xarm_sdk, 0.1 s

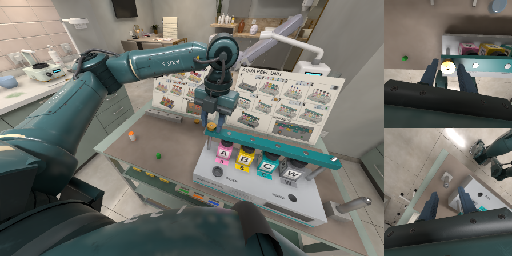R 348 -352 225, 0 0 -100, -76 65 0, 43. L 418 80 202, 0 0 -100, -20 -98 0, 41. Base. Camera 107 30 478, 68 26 -68, 36 -93 0
right.set_servo_cartesian([348.4, -352.1, 224.6, -179.8, 0.0, -130.6])
right.set_gripper_position(331)
left.set_servo_cartesian([417.7, 80.3, 201.9, -179.9, 0.0, -11.7])
left.set_gripper_position(318)
base.move(0.0, 0.0, 0.0)

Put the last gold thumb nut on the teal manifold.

right.set_servo_cartesian([348.3, -352.3, 224.5, -179.8, 0.0, -130.6])
left.set_servo_cartesian([418.4, 81.6, 211.9, -180.2, 0.5, -9.2])
base.move(0.0, -0.2, 0.0)
